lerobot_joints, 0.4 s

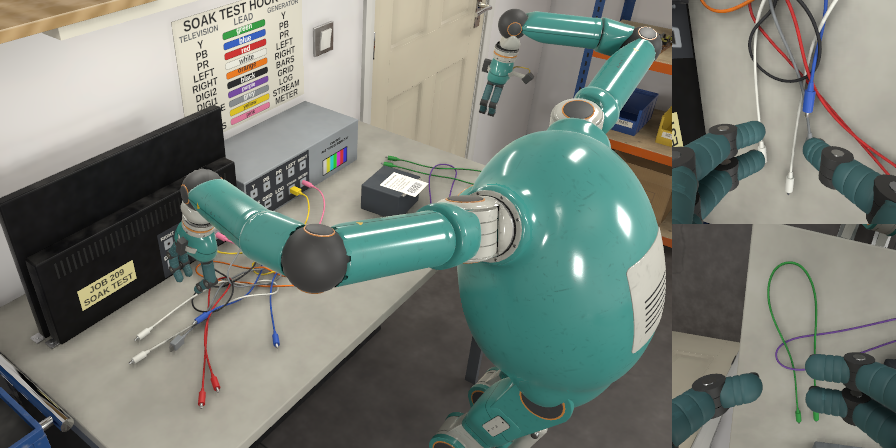R joints 109 119 -76 126 111 -88 -72, 342 -405 1051, 10 2 -99, -25 97 -1, 26, tips 0 -22 130, 12 21 131, -12 21 130. L joints 91 105 -77 99 98 -68 16, 489 498 977, 27 3 -96, -96 2 -27, 26, tips 0 22 146, 12 -21 147, -12 -21 147. Torso joints 442. Base. Camera -332 1072 1785, 51 -64 -57, -78 -63 1
{"right_j1.pos": 108.7, "right_j2.pos": 119.2, "right_j3.pos": -76.4, "right_j4.pos": 125.8, "right_j5.pos": 110.8, "right_j6.pos": -88.3, "right_j7.pos": -72.5, "right_grip.pos": 21, "right_thumb_x.pos": 0.0, "right_thumb_y.pos": -22.2, "right_thumb_z.pos": 129.5, "right_index_x.pos": 11.5, "right_index_y.pos": 21.1, "right_index_z.pos": 130.6, "right_middle_x.pos": -11.5, "right_middle_y.pos": 21.0, "right_middle_z.pos": 130.4, "left_j1.pos": 91.0, "left_j2.pos": 104.8, "left_j3.pos": -76.8, "left_j4.pos": 99.3, "left_j5.pos": 98.4, "left_j6.pos": -68.1, "left_j7.pos": 16.0, "left_grip.pos": 21, "left_thumb_x.pos": 0.0, "left_thumb_y.pos": 22.1, "left_thumb_z.pos": 145.6, "left_index_x.pos": 11.5, "left_index_y.pos": -21.2, "left_index_z.pos": 146.8, "left_middle_x.pos": -11.5, "left_middle_y.pos": -20.9, "left_middle_z.pos": 146.7, "t1.pos": 442.2, "forward.pos": 0.0, "left.pos": 0.0, "turn_left.pos": 0.0}

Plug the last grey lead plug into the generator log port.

{"right_j1.pos": 108.7, "right_j2.pos": 119.2, "right_j3.pos": -76.3, "right_j4.pos": 125.9, "right_j5.pos": 110.8, "right_j6.pos": -88.3, "right_j7.pos": -72.4, "right_grip.pos": 21, "right_thumb_x.pos": 0.0, "right_thumb_y.pos": -21.9, "right_thumb_z.pos": 129.6, "right_index_x.pos": 11.5, "right_index_y.pos": 20.8, "right_index_z.pos": 130.5, "right_middle_x.pos": -11.5, "right_middle_y.pos": 21.0, "right_middle_z.pos": 130.3, "left_j1.pos": 84.9, "left_j2.pos": 106.9, "left_j3.pos": -79.9, "left_j4.pos": 100.4, "left_j5.pos": 92.8, "left_j6.pos": -59.1, "left_j7.pos": 31.5, "left_grip.pos": 21, "left_thumb_x.pos": 0.0, "left_thumb_y.pos": 22.2, "left_thumb_z.pos": 145.3, "left_index_x.pos": 11.5, "left_index_y.pos": -21.1, "left_index_z.pos": 146.8, "left_middle_x.pos": -11.5, "left_middle_y.pos": -20.9, "left_middle_z.pos": 146.2, "t1.pos": 442.1, "forward.pos": 0.1, "left.pos": 0.0, "turn_left.pos": 0.0}
